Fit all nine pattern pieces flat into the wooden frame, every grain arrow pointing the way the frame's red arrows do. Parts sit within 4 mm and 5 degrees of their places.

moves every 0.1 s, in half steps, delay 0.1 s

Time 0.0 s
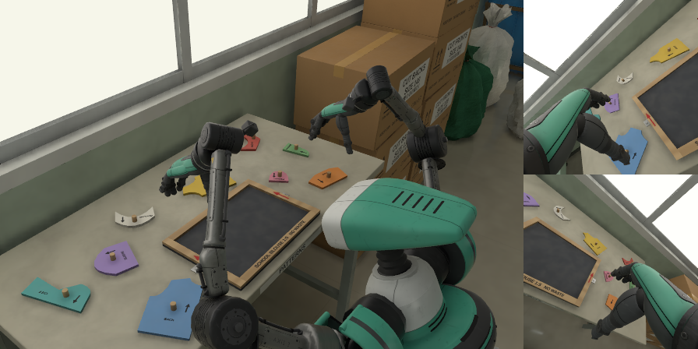C533 R547656528500600500422500563096t515488623i521606624m504606625r487607622l472604602e619666545 L465655462500600500577500436096t515512623i521394624m504394625r487393622l472396602e486668388

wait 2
Li501500500r500511501l500502501
Li502500500m501500500r500542494l502524507
Li502500500m502500500r502563467l506554496
Lr503551448l507561468
Ll504538454
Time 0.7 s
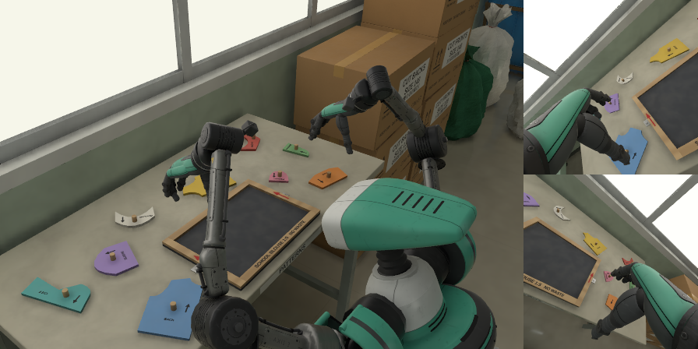C533 R547656528500600500422500563096t515488623i521606624m504606625r487607622l472604602e619666545 L465655462500600500577500436096t515512623i523395624m505394625r488449603l476437606e486668388

Ll502511463
Ll500500484
Lr500500495l501500494
hold
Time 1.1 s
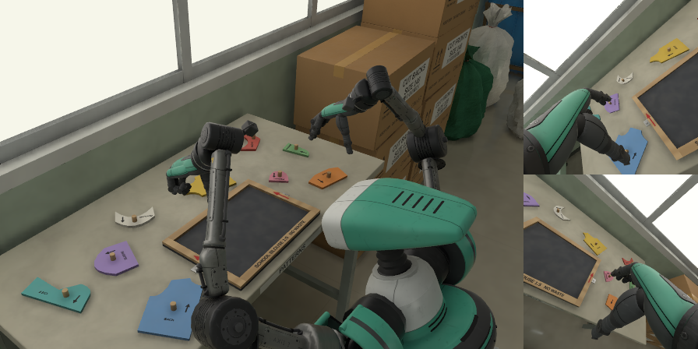C533 R547656528500600500422500563096t515488623i521606624m504606625r487607622l472604602e619666545 L465655462500600500577500436096t515512623i523394624m506394625r490460571l479461562e486668388

Ri501500500r500489501l500498501 Lr500499497
Ri502500500m501500500r500458494l502476507
Ri502500500m502500500r502437467l506446496 Lr500500499
Rm502500500r503449447l507439468
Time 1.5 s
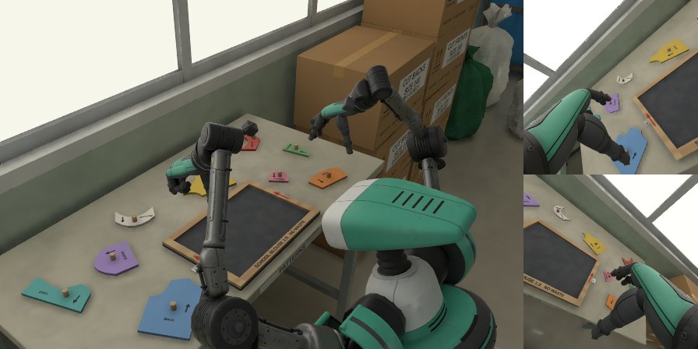C533 R547656528500600500422500563096t515488623i522605624m504606625r487590622l472598605e619666545 L465655462500600500577500436096t515512623i523394624m506394625r490460567l479461559e486668388

Rr502476456l505461455
Rr501496479l501489465
Rl500501483
Rr500500498
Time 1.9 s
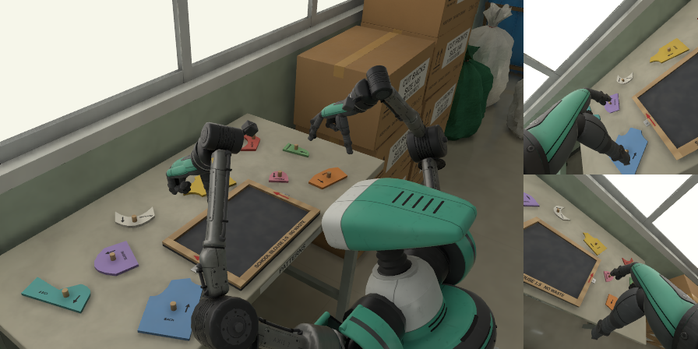C533 R547656528500600500422500563096t515488623i523606624m506606625r490539571l478538566e619666545 L465655462500600500577500436096t515512623i523394624m506394625r490460566l479461559e486668388

R502492498r500501496l501500497 L504492498e497500506
R506476495500500502500e507478495 L506474495500500502500e492496517
R507458493502500502500r500500498e511460493 L507456493502500502500e492484521
R509446493502500502500r500500499e505452491 L507446495e497472523
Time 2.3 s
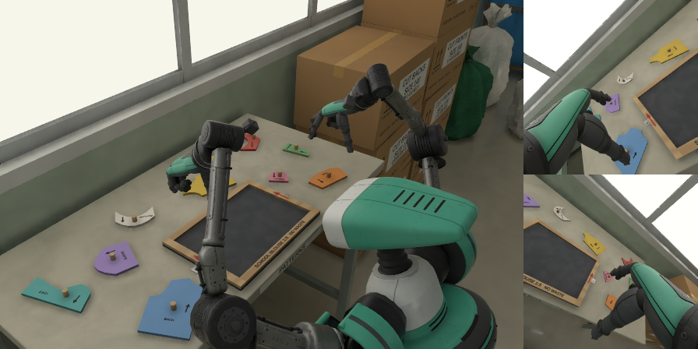C533 R548654527500600500422500563096t515488623i523606624m506606625r490540567l479539560e619664545 L465653461499600500577501436096t515512623i523394624m506394625r490460566l479461559e485668389

R506442495e495452493 L504442496e503466526
R500450500e495456494 L500450500e506464519
R496458502e499458494 L498458502e507462507
R498464502e504462496 L498464502e508464501
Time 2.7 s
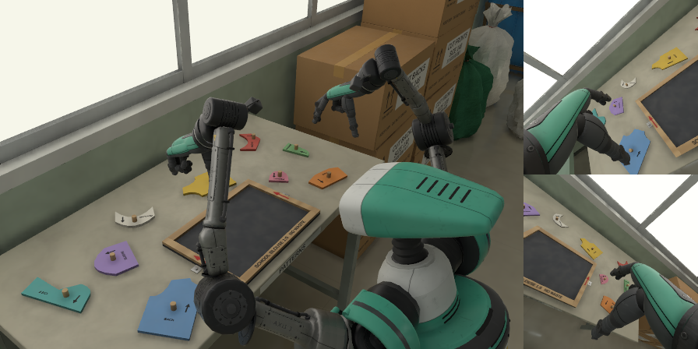C533 R549641526499600501422499563096t515488623i523606624m506606625r490540566l479539560e620651542 L466639460499600501577502436096t515512623i523394624m506394625r490460566l479461559e486658394

R498466502e504464496 L498466502e508466501
R498466502e500466496 L498468502e506468503
R496468502e500466496 L496470504e506468503
R494478503500500498500e504470498 L494480505498500500500e506472497
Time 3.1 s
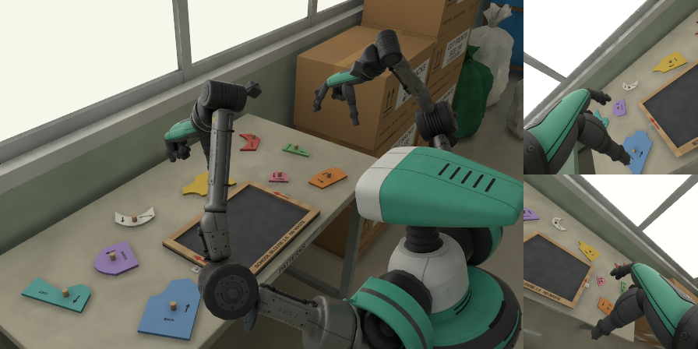C533 R549634527499600501422499563096t515488623i523606624m506606625r490540566l479539560e620646542 L466632461499600501577502436096t515512623i523394624m506394625r490460566l479461559e487652395

R494494505e504486502 L494496505498500498500
hold
L496504502
hold
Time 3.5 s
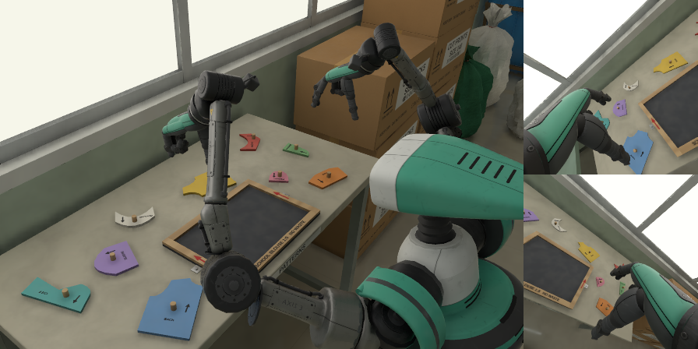C533 R548632527500600500422500563096t515488623i523606624m506606625r490540566l479539560e621642542 L465630462500600500577500436096t515512623i523394624m506394625r490460566l479461559e488648394

R500496498500500500500
hold
B502499500
R502498500 B506497501
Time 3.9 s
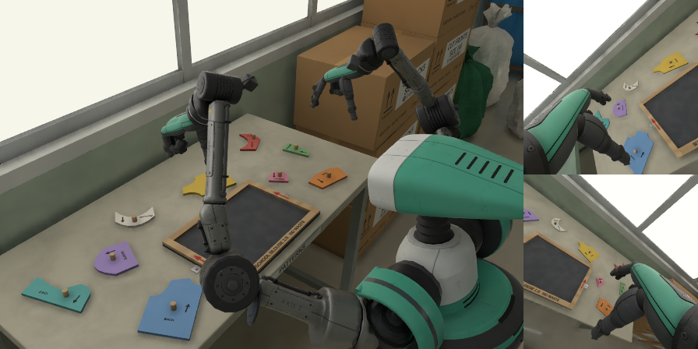C533 R547631528500600500422500563096t515488623i523606624m506606625r490540566l479539560e620642542 L465630462500600500577500436096t515512623i523394624m506394625r490460566l479461559e488648395

B511494502
B515491502
B520488503
B524486504
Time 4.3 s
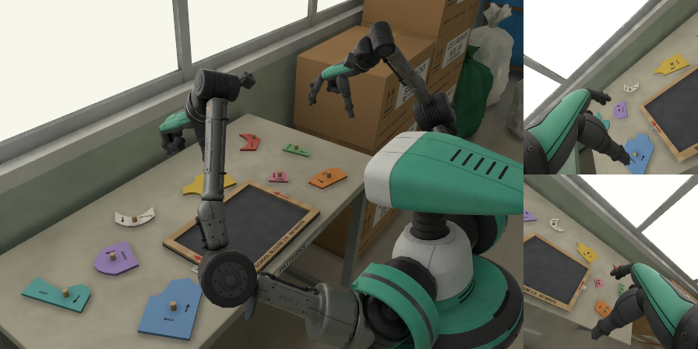C533 R545631533500600500422500563096t515488623i523606624m506606625r490540566l479539560e617642549 L462630467500600500577500437096t515512623i523394624m506394625r490460566l479461559e485649401

B528484504
B531483504
B533481505
B535480505
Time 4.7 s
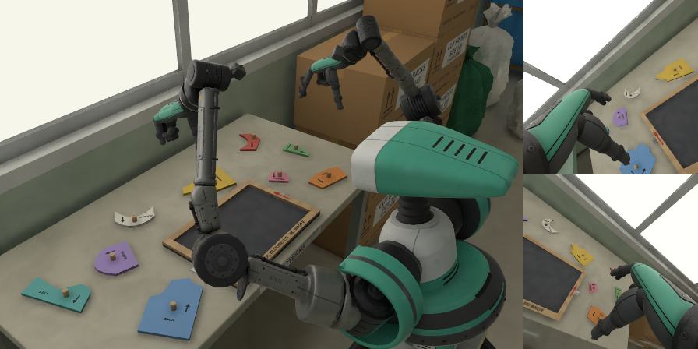C533 R539631544500600500421500562096t515488623i523606624m506606625r490540566l479539560e612642559 L458630477500600500578500437096t515512623i523394624m506394625r490460566l479461559e482648410

B536479505
L502498500 B537479505
B537479506
B537480506
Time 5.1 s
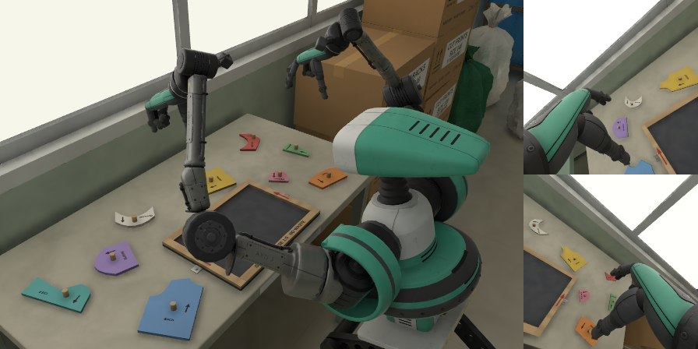C533 R531631560500600500420500561096t515488623i523606624m506606625r490540566l479539560e603642576 L450630491500600500579500439096t515512623i523394624m506394625r490460566l479461559e475648425

B535480505
B533481504
B530483504
B527485504
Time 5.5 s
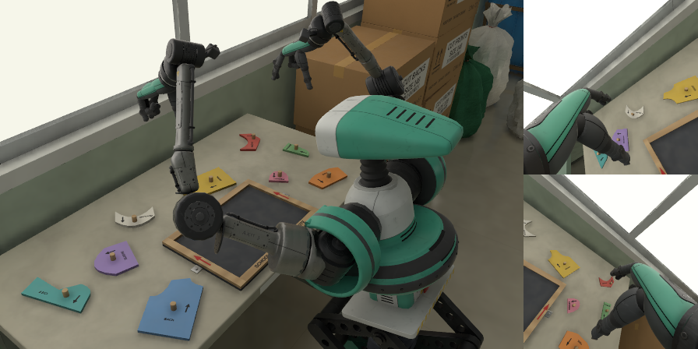C533 R522632575500600500420500559096t515488623i523606624m506606625r490540566l479539560e594642593 L443630506500600500580500440096t515512623i523394624m506394625r490460566l479461559e469648439

B524486504
B520489503
B515492502
B510494501
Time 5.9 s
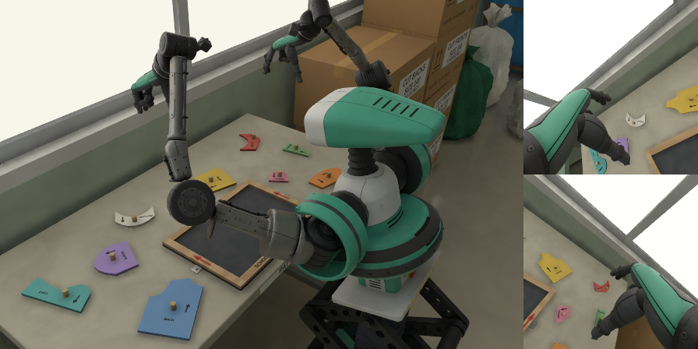C533 R515632587500600500419500558096t515488623i523606624m506606625r490540566l479539560e587642605 L437630516500600500581500441096t515512623i523394624m506394625r490460566l479461559e464648450

B505496501
hold
hold
hold
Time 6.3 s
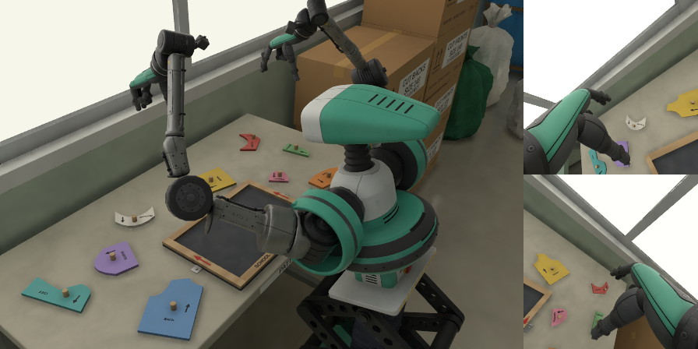C533 R514632589500600500419500558096t515488623i523606624m506606625r490540566l479539560e586642607 L436630518500600500581500441096t515512623i523394624m506394625r490460566l479461559e463648452

hold
hold
hold
hold
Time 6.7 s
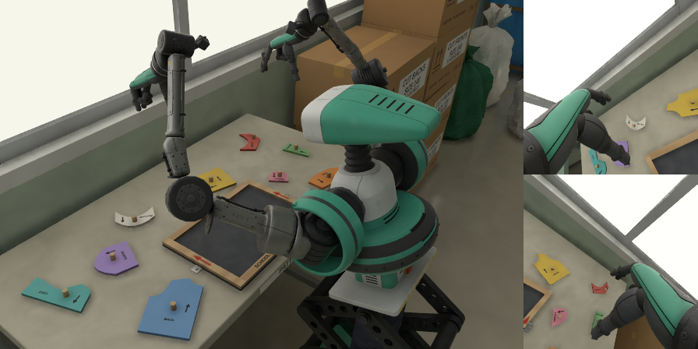C533 R514632589500600500419500558096t515488623i523606624m506606625r490540566l479539560e586642607 L436630518500600500581500441096t515512623i523394624m506394625r490460566l479461559e463648452

hold
Rt500505501i500491501m500494500 L497508494500498500500t500495501i501509501m500506500
Rt500511501i500486501m500489500 L491520489500496500500t500489501i501514501m500511500e497508476
Rt500511501i501486501m500488500 L479538472500490500500t500489501i500514500m500512500e500512444
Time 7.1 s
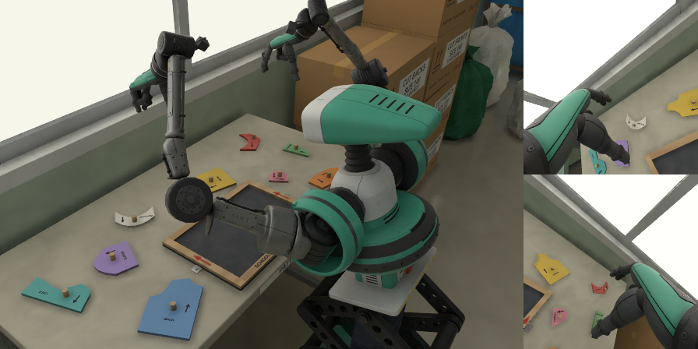C533 R515631589500600500419500558091t515493624i523597626m506601625r490540566l479539560e586642607 L435632517500600500582500442090t515507624i524403626m506399625r490460566l479461559e463650449

Rt500512500i501489500m500488500 L468554453500484500500t500488500i500511500m500512500e503512423
Rt500512500i500489500m500488500 L459566440500480500500t500488500i500512500m500512500e506524415
Rt500513500i500489500m500488500 L454570437502478500500t500487500i500513500m500512500
Rt500513500i500489500m500488500 L452570437502478500500t500487500i500512500m500512500
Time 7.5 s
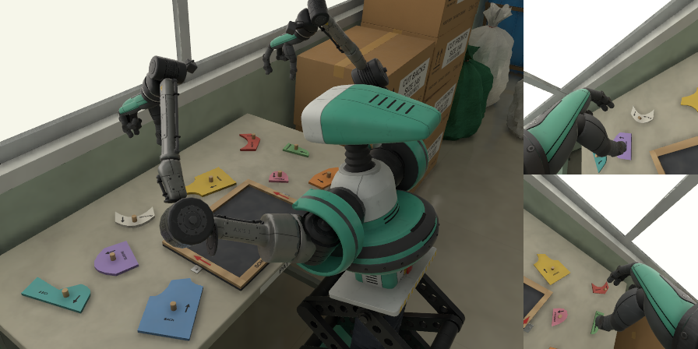C533 R515631588500600500419500558064t515506624i524584626m506587625r490540566l479539560e586642607 L428644506499600500588501453064t515494624i524417625m506413625r490460566l479461559e464653436

Rt500511500i500488500m500488500 L452570437500478500500t500489500i500512500m500512500
Rt500510500i500487500m500488500 L452568437500478500500t500490500i500512500m500512500
Rt500509500i500494500m500488500 L452568437500476500500t500491500i500505500m500512500
Rt500509500i500495500m500495500 L454568437500476500500t500490500i500504500m500505500
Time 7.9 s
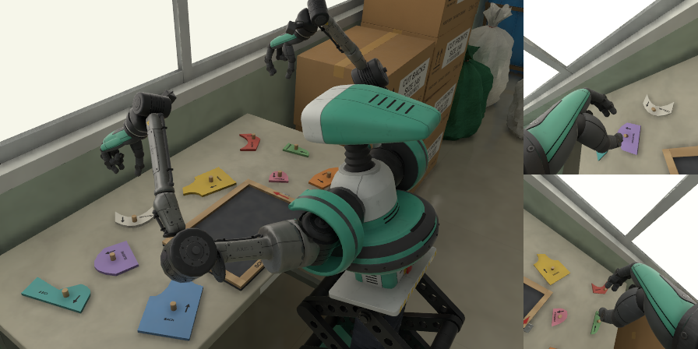C533 R515631588500600500419500558036t515520624i524569626m506572625r490540566l479539560e586642607 L418660493500600501595501468035t515480624i524432625m506428625r490460566l479461559e466662423

Rt500503500i500497500m500495500 L454570435498478500500t500497500i500502500m500505500
Rt500503500 L452570435498478500500t500496500
Rt500502499i500497499m500498499 L452570437500478500500t500498499i500502499m500503499
Rt501510497i499495498m500495498r500501498l500500498 L452568437500476502500t501490498i499505499m500505498r500499498l500499498
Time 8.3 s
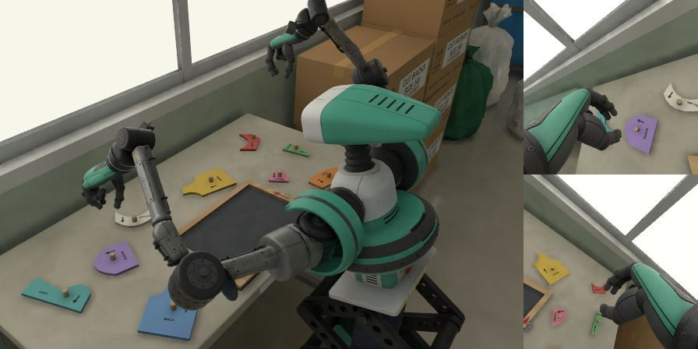C533 R515631588500600500419500558024t515526624i524565626m506566625r490540566l479539560e586642607 L406677477500600500599500487023t515473624i524435625m506435625r490460566l479461559e472670411

Rt500501500i500500499m500499500r500500499l500500499 L452568437500476502500t500499500i500501500m500501500r499500500l500499500
Rt500505500i500498500m500497500r500500499l500500499 L454570437500478500500t500494499i500502500m500503500r500500499l500500499
Rt500508498i500496499m500496498r500500497l500500498 L454570437500478500500t499503501i500497501m501497501r500500501l500500501
Rt500498501i500502501m500502501r500500501l500500501 L452566437500476500500
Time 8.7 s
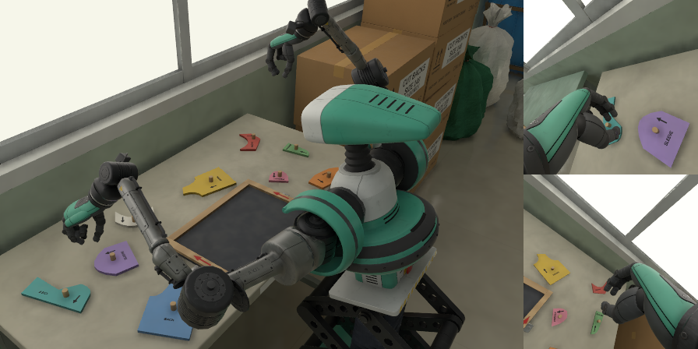C533 R515631588500600500419500558014t515533623i524561624m506562624r490540564l479539558e586642607 L396693463500600501600500505016t515468623i524437625m506437625r490460565l479461558e476673405

Rm500504501 L452558437500478502500l500500501
L457538443500480502500m500499500
L464518450500482500500t500501500
L476506467500488500500
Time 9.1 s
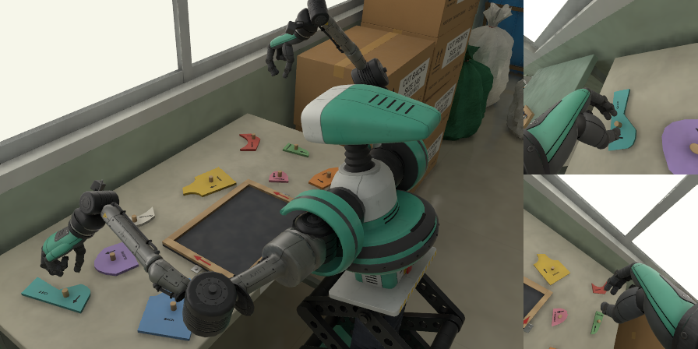C533 R514631588500600500419500558022t515529624i524565625m506565625r490540566l479539560e586642607 L388701451499600501598500519021t515471624i523435626m507434625r490460566l479461559e477674403

L488500481498494502500
L495498493498496502500
hold
L502498502500500500500
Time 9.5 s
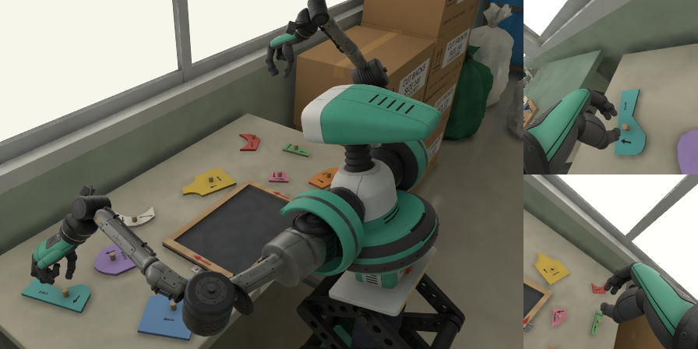C533 R515631588500600500419500558022t515528625i524565625m506566625r490540566l479539560e586642607 L385702447499600500597501523022t515472624i523435626m507434625r490460566l479461559e477674404

hold
hold
hold
L500512500
L502526500
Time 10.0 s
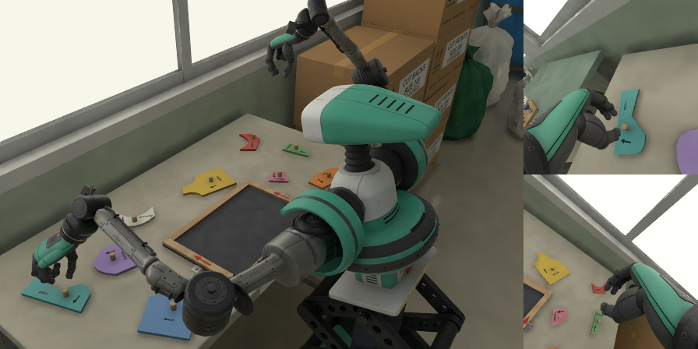C533 R515631588500600500419500558022t515528625i524565625m506566625r490540566l479539560e586642607 L385702448499600500597501523022t515472624i523435626m507434625r490460566l479461559e477674404

L502538502
L502544500t500498500i500504500m500503500
L500538500500502500500t500495500i500506500m500505500
L500530500i500506500
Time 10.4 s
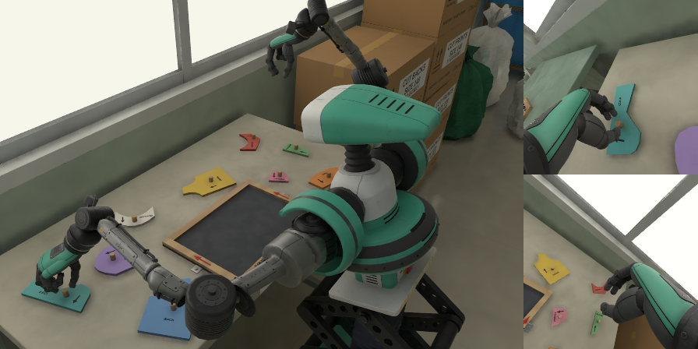C533 R514631588500600500419500558022t515528625i524565625m506566625r490540566l479539560e586642607 L386711448499600500597501523017t515470624i523438626m507437625r490460566l479461559e478675403

L502520500t500496500i500506499m500505500
L502510500t500496500i500506500m500505500
L500502500t500496500i500506500m500505500
L500500500t500501500i500499500m500505500
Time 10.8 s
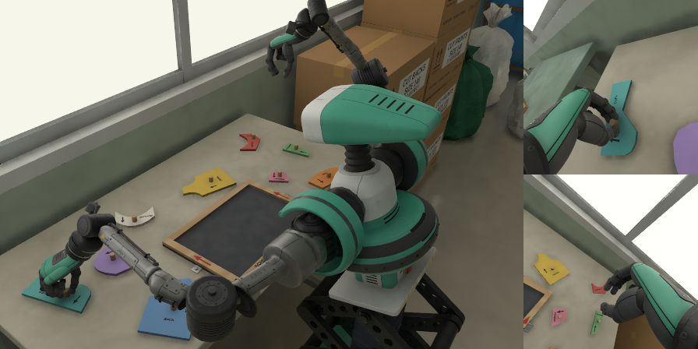C533 R515631588500600500419500558022t515528625i524565625m506566625r490540566l479539560e586642607 L386714448499600500597501522008t515466624i524443626m507442625r490460566l479461559e479675402

Lt501496499i500502499m500501499
Lt501491497i499503498m499502498r500500497l500500498
Lt501494498i500502499m500500499
L500490500t500494498i499503499m500502499r500500497l501500497
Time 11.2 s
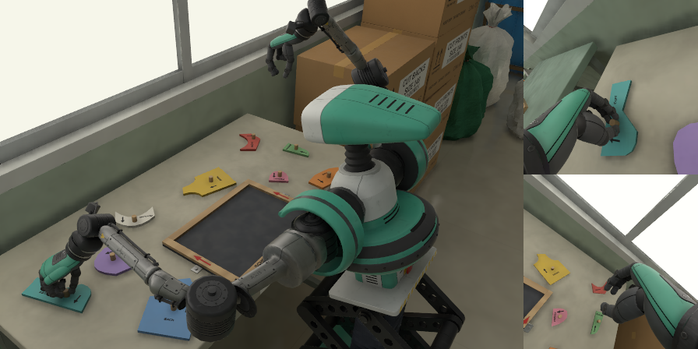C533 R515631588500600500419500558022t515528625i524565625m506566625r490540566l479539560e586642607 L386714448499600500597501522007t515465624i524444625m506442625r490460564l478461558e479675402

L500478500m500503499r500500497
L504458504500502500500i499504499r500500497l501499498
L511444509500506500500l500499498
L531448527500516500500r500499498
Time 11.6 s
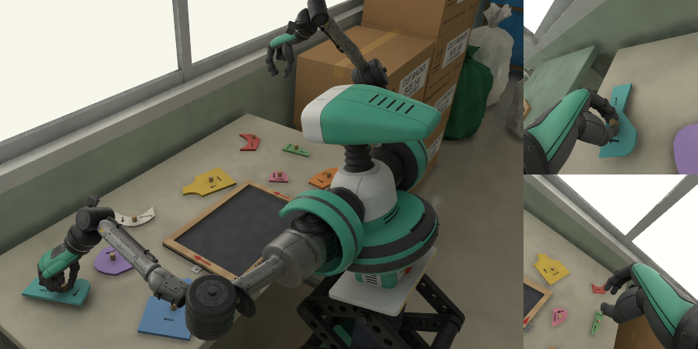C533 R514631588500600500419500558022t515528625i524565625m506566625r490540566l479539560e586642607 L386708448499600500598501521006t515465624i524444626m506442625r490460561l479460555e478675403

L554462548500528500500t501494499i499504499m500504499l500499498
L572480564500540500500t501493498r500499498
L583492575500546500500i499505498m500504498l500499498
L588498579500548500500r499499498
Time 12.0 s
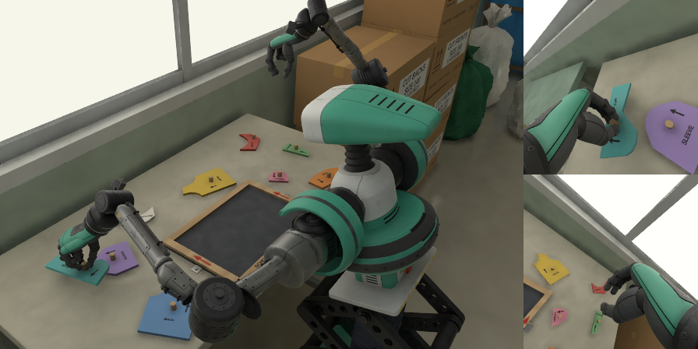C533 R515631588500600500419500558022t515528625i524565625m506566625r490540566l479539560e586642607 L401701462498600500600502493006t515465624i524444626m506443626r490459559l479459553e482674399

L590500580502550498500t500493498
L590500582502550498500
L590498580500550498500
L590500580500550498500
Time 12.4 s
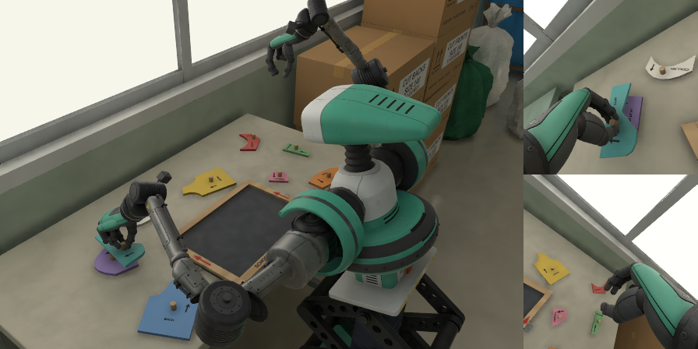C533 R515631588500600500419500558022t515528625i524565625m506566625r490540566l479539560e586642607 L420701480499600500591501458006t515465624i524445625m507443625r490458557l478459552e484673397

L590500580502548500500
L590498582502548500500
L590498582502550498500
L590500580502550498500e471498528
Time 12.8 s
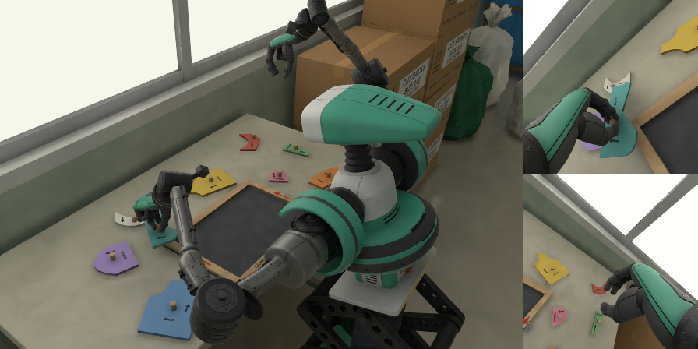C533 R515631588500600500419500558022t515528625i524565625m506566625r490540566l479539560e586642607 L437701495498600500573501431006t515465624i524445625m507443625r490458557l478459552e482673399

L590500580502550498500e466496536
L590498580500550500500e461496547
L590500580500548500500e458502553
L588498580502548500500e459498561
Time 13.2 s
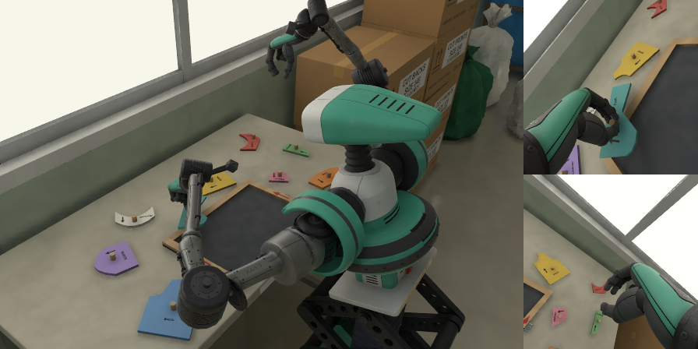C533 R515631588500600500419500558022t515528625i524565625m506566625r490540566l479539560e586642607 L456701513499600500542501409006t515465624i524445625m507443625r490458557l478459552e474673407

L590500580502548498500
L588500579502548500500
L581504573502546500500
L563516557500534500500
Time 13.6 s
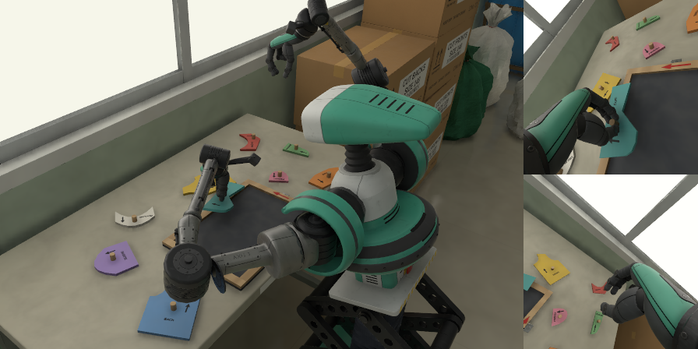C533 R515631588500600500419500558022t515528625i524565625m506566625r490540566l479539560e586642607 L475702531499600501507501400006t515465624i524445625m507443625r490458557l478459552e465673423

L545528537500522498500
L522526518502512498500e496506517
L507516505502504500500
L500506500
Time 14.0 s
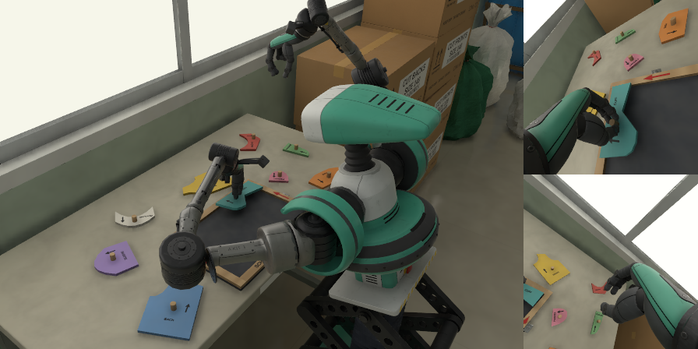C533 R514631589500600500419500558022t515528625i524565625m506566625r490540566l479539560e586642607 L483707538500600501492501400006t515465624i524445625m507443625r490458557l478459552e461675434

hold
hold
L498504498506504495500
L498508496509508491500
